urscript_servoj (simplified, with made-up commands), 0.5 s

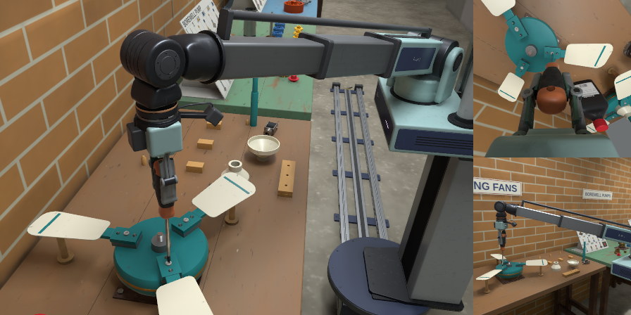R joints -52 102 260 260 0 -102 17, 644 750 1157, 0 1 -100, -57 82 1, 34. Torso joints 683. Base. Camera 449 1321 1601, 11 -83 -54, -99 -14 2
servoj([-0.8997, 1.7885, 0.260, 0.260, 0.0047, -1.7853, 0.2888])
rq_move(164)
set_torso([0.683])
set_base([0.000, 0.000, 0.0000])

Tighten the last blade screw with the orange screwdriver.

servoj([-0.8964, 1.7883, 0.262, 0.262, -0.0018, -1.7904, -0.9635])
rq_move(188)
